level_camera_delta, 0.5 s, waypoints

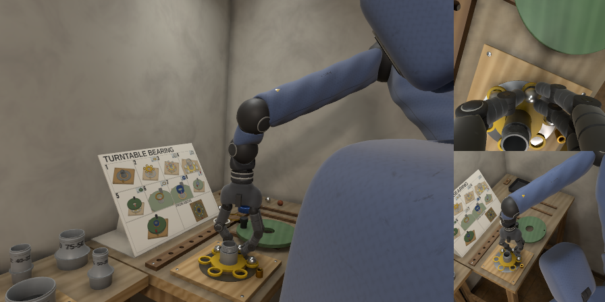R 48 372 777, 0 100 0, 98 0 -21, 14, tips 0 -19 176, 15 18 178, -15 18 178. Base. Camera 417, 1 15 99, 100 -4 0

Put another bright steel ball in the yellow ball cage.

R500500500500500500507t500498500i500504500m500504500 B500500500
